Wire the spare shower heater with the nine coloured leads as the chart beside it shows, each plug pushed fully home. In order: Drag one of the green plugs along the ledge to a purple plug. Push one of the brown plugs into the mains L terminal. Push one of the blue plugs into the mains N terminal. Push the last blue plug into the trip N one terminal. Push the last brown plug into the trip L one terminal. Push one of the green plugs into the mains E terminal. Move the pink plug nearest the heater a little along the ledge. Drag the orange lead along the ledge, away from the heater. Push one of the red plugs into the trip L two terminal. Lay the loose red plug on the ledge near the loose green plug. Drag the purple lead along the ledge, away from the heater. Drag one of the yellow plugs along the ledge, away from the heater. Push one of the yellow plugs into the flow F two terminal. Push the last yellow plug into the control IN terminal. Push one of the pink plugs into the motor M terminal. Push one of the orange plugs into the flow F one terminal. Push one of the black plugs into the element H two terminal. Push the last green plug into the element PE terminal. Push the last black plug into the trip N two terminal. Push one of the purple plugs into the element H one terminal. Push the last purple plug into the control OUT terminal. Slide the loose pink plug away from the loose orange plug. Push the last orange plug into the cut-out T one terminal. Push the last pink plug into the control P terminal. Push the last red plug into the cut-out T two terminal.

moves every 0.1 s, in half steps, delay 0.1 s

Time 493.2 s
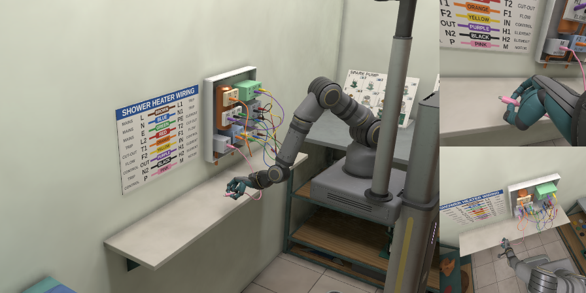C522 R515689613436576487465487593001t514529589i516548591m505538553e591587601

R597436566512552493500
R594430567512554490500
R593426569512554490500
R590420571510552489500
R586416574510552489500
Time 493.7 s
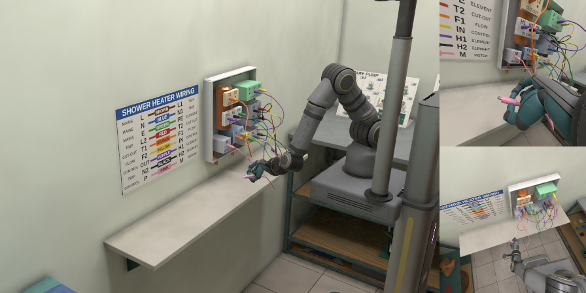C522 R533676626440578514498480598001t513529589i517547591m505538553e602577606

R581412576508552488500
R574408577508552488500
R568406578506550487500
R562402582506550487500
R554400585504548488500
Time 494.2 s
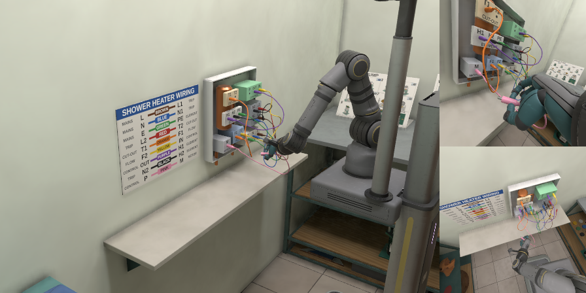C522 R548659641454581537529474592001t513529589i518547591m505538553e615569615

R546398587501546489500
R535396591499544493500
R524398597496542494500
R510400601495538497500t503511494i500489494
R497404606493532501500
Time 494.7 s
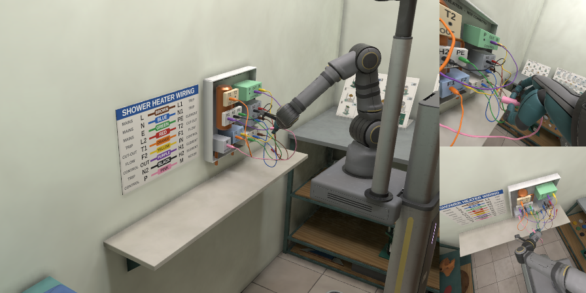C522 R556639659472583547553472580001t513529589i517547591m505538553e624566622

R483412612492524507500
R474422616489516513500
R464438623488504521500
R457454624488494528500
R455472618488486532500
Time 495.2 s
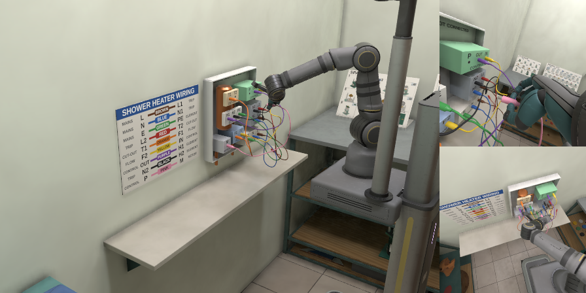C522 R552623680472585544565482574001t514529589i517547592m505538553e623566625

R456488608489482530500
R462498590491482527500
R467506571493486519500
R478508545
hold
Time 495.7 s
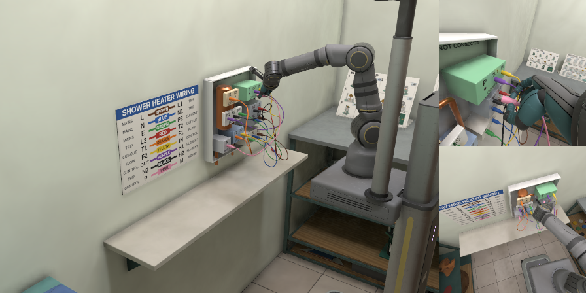C522 R544621699454582535559498581001t514529589i517548592m505538553e620567627

R496502509500498504500t503510495i500491494
R498500504t502506498i499494497
Rt502505498i500495497
hold
hold
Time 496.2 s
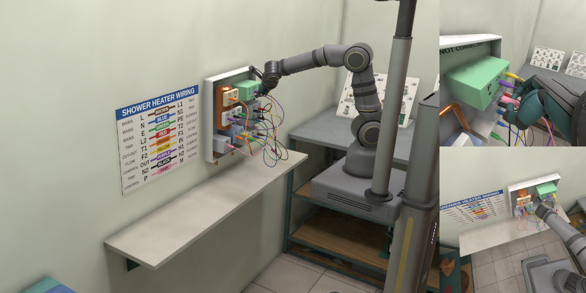C522 R543622701452581534558500581002t515529589i515548592m505538553e619567627

Rt501505498
hold
hold
R496500503
R491500505501498503500
R488498507503498504500
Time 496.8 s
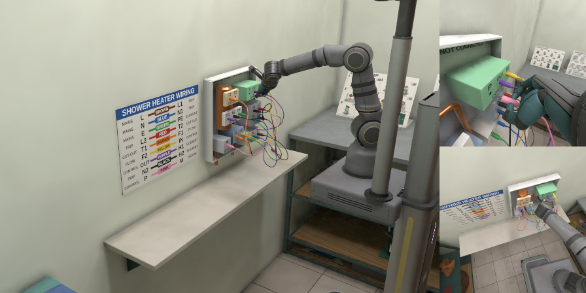C522 R542622701452581534558500582002t515529589i516548592m505538553e619567627

R487498509504498504500
R487498509503500504500
R488500510
R488500510
R488500510
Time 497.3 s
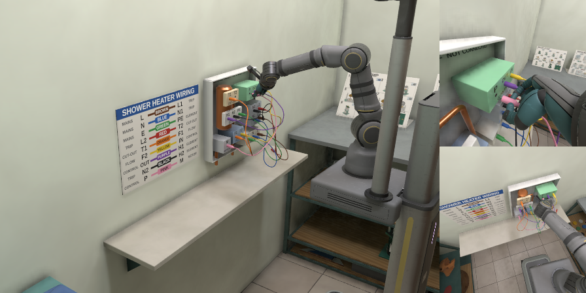C522 R540622702450579535557500582002t515529589i516548592m505538553e617567627

R488498510
R488498510
hold
Rt500506498i501493496
Rt501507497i502492495
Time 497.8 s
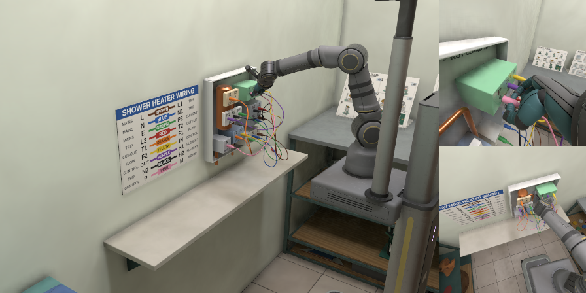C522 R538622703450579535558500582002t514529589i515548592m505538553e615568628

R496502504t502508497i502491495
Rt502509496i502490494
Rt502510496i501489494
R495500502t502511495i500488493
hold
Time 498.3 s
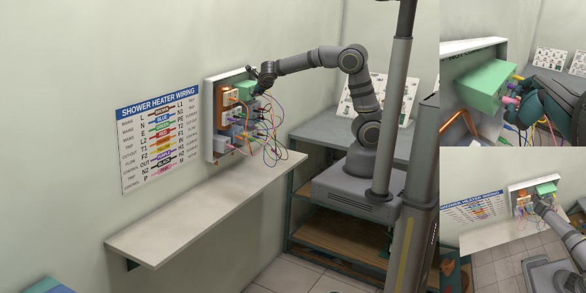C522 R538622704450579535558500582001t513529589i516548592m505538553e615568628

hold
R492500503500504500500t504516491i502484489
R489500504500510500500i502483489e479508494
R487500505500512500500t504517490i502482488e470510492
R486502506500514500500
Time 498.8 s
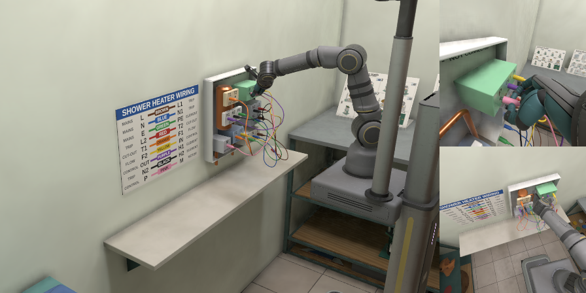C522 R538622704451579537561500579001t512530589i516548591m505538553e613569627

R486502506500512500500
R485502508
R486502506500506500500
R488502507
hold
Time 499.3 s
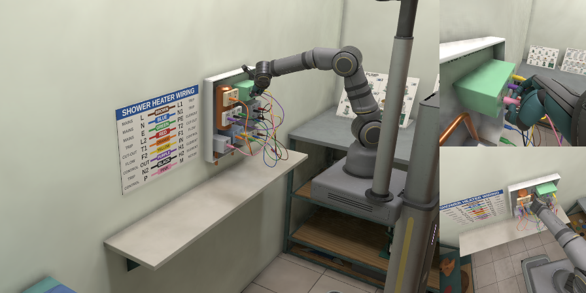C522 R537622704454579540566500575000t511530589i516548591m505538553e609570627

hold
R488500505
R488498505
R491498505
R491498505
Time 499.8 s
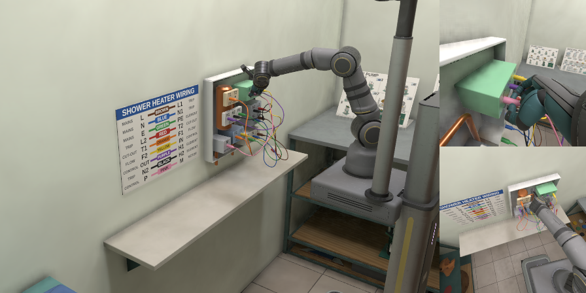C522 R536622705454579541566500575000t511530589i516548592m505538553e609570627

R488500507
hold
R488500507
hold
hold
R494500504t505513494i502486492
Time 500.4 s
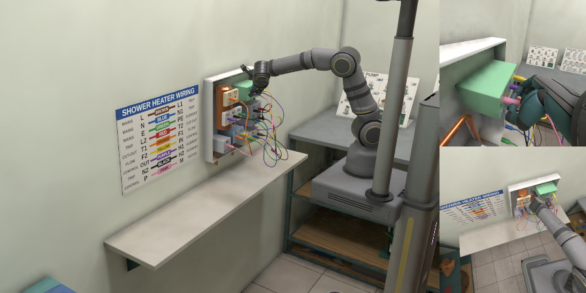C522 R536621705454579541566500575000t511530589i516548592m505538553e608571627

R499498502500500500500t502504498i501495498
Rt500499500i500501500
R501498503t500498500
R503492499t500498500i500501500
R509486495t500498500i500502500
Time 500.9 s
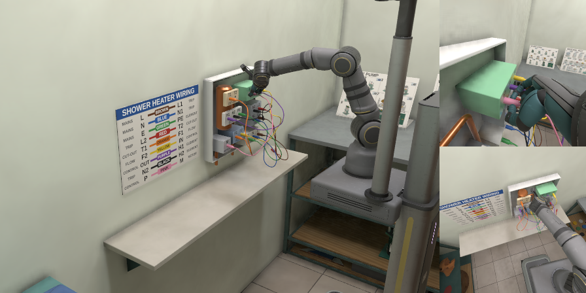C522 R536621705454579541566500575003t510528589i516550592m505538553e609570627

R513474491t500497500i500503500
R515468487t500498500
R512474493t502499501i499502500m500499504
Rt503500501m500500505
R503494499t503500501m500500505
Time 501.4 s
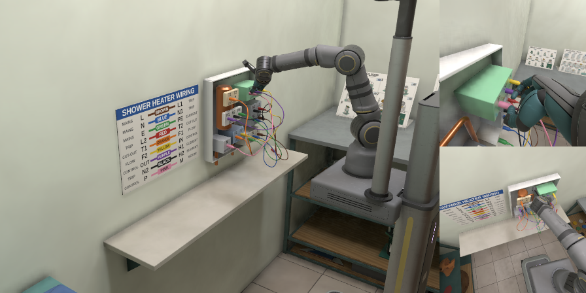C522 R538616703454579541566500575007t512526590i515553592m505537556e613569626

Rt502500501m500500505
Rt502500501m500499504
Rm500499504
R503496504t500497500i499503499
R509482504504494493500t500496500
R519466507507490486500
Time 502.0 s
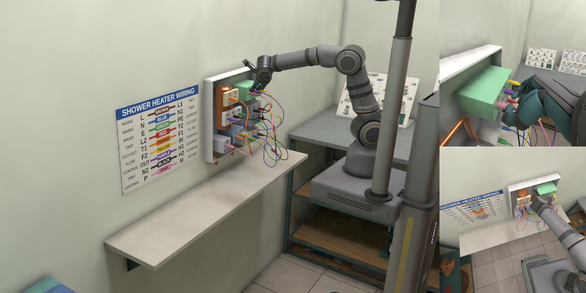C522 R539616703454579541566499575010t514524590i514555591m505536562e613569626

R527456513512484477500
R532454520515478470500
R536458531518476464500
R539464539519474462500
R541472547521474461500
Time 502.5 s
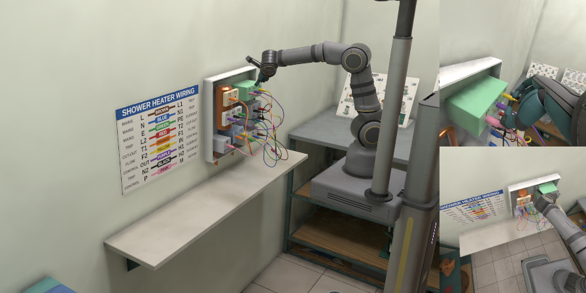C522 R545607707464583543553480583012t514522591i514556591m505536562e619567627

R545480553521474461500
R549490560524474461500
R552500566524474461500
R556512572526474461500
R558522578526474461500
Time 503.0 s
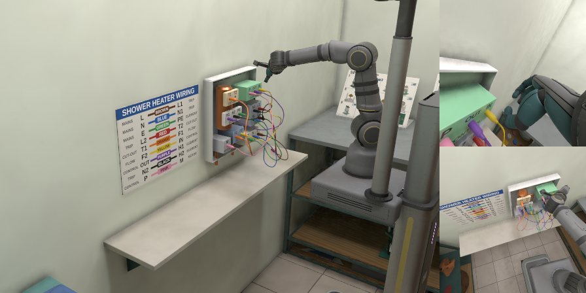C522 R555606719478583551529455585012t514522591i514557591m505536562e624566628

R559534583525472463500
R562544587523472462500
R563558589521472461500
R563568589520472461500
R559580583516472459500
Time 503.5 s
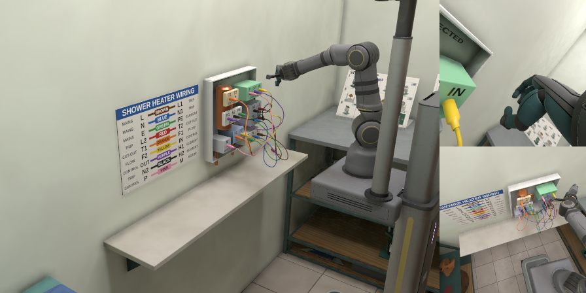C522 R567614736489578562499438578012t514522591i514557591m505536562e623566631

R553588578512472457500
R547596568508472457500
R540598560503470457500
R531598551501468458500
R522596542500464460500
